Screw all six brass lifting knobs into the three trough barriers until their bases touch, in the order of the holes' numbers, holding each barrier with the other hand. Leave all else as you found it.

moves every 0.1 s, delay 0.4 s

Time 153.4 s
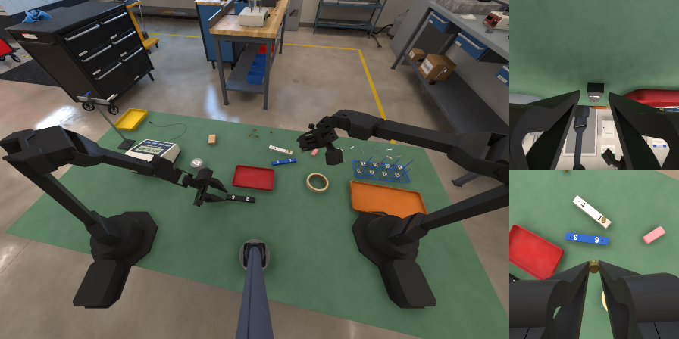C555 R547630366479594526592509539011 L470658330583555487512504599035 E500555

L506494502502500498465
hold
hold
hold
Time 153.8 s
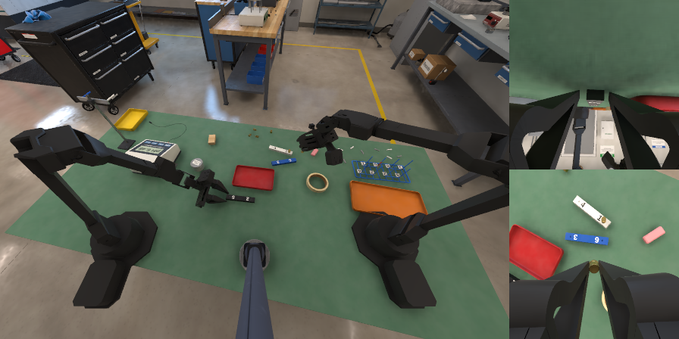C555 R547630366479594526592509539011 L471660330583555488512505599035 E500555

hold
hold
hold
hold
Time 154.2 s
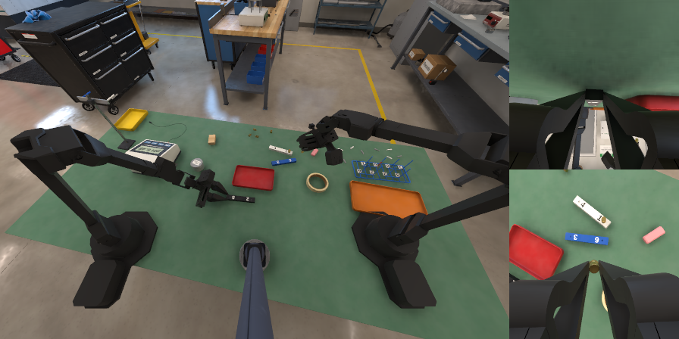C555 R547630366479594526592509539011 L471660330583555488511504599019 E500555

R490492499502497501500 L504495502
R480494497501495500500 L505496502501501498500
R464497493499491498500
R449500488498487497500 L504497502
R440503482497484496500
R436505477497482495500 L503498502
R436508471496482494500
R437510466497482494500
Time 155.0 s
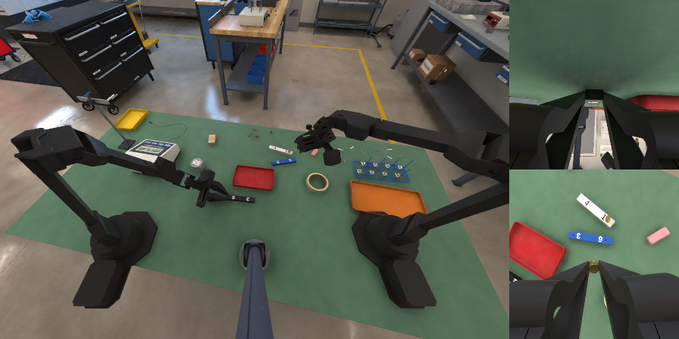C555 R543630365480595524590508542011 L471660330583554488512504599019 E500555

R440512462497482494500
R443514459497482494500
R446514457498483494500
R449515455498484495500
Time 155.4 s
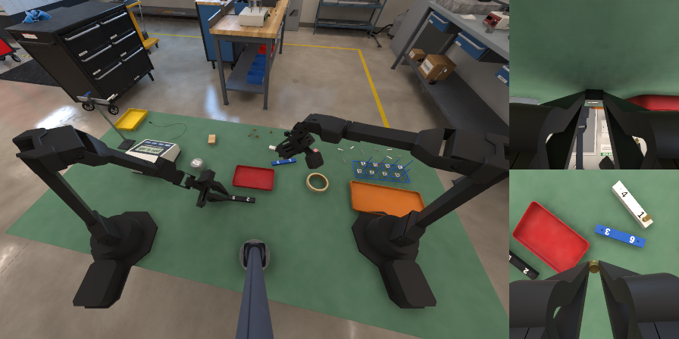C555 R526634358484597516582505557011 L471660330583554488512504599019 E500555

R452514453498484495500
R457513454498485495500
R465509461499488497500
R474504470500491498500
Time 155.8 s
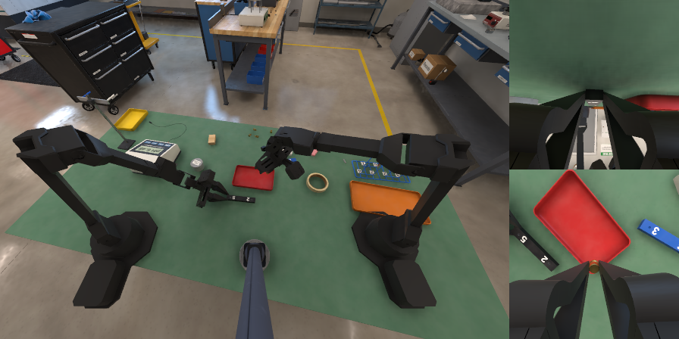C555 R509641345490599508571501571011 L471660330583554488512504599019 E500555

R483498483
hold
hold
R494491501501499503500
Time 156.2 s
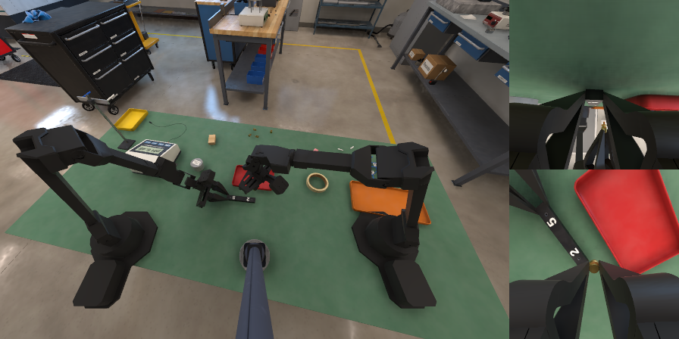C555 R497649331497600504559498581011 L471660330583554488512504599019 E500555

hold
hold
R497495501500499502500
R498500500500498501500
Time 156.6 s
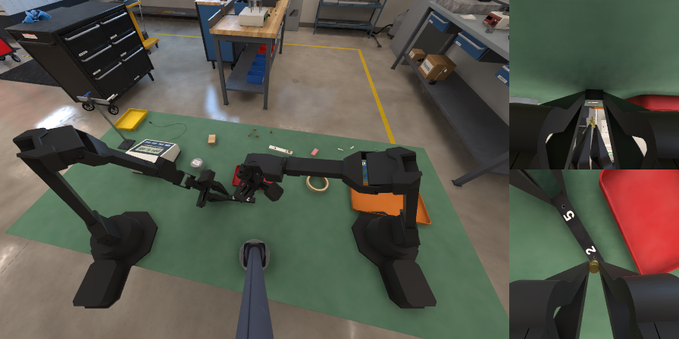C555 R494651326499600504555497583011 L471660330583554488512504599019 E500555

R499504501501497501500
R500507501501496501500
R500507501501496501500
R499505500501496501500
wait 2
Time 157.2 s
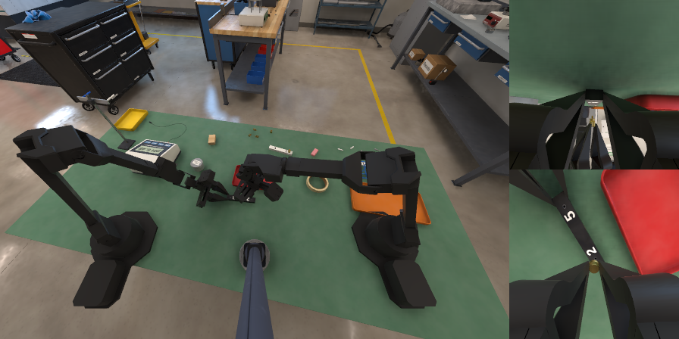C555 R494652326499600504554497584011 L471660330583554488512504599019 E500555

hold
hold
R500496500500499500500
hold
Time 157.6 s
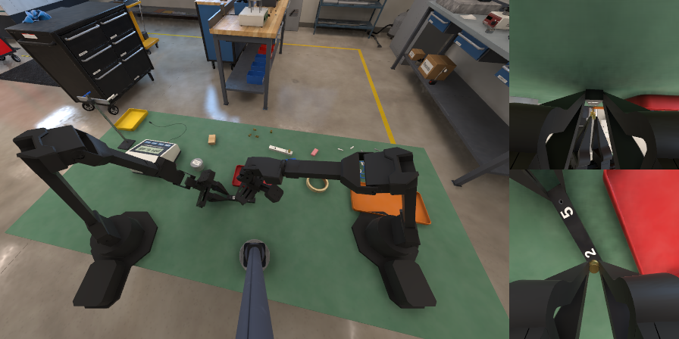C555 R494655327499600504551497586011 L471660330583554488512504599019 E500555

R501498500500500499500
R500498500
R499499501500500500500
R498498501
hold
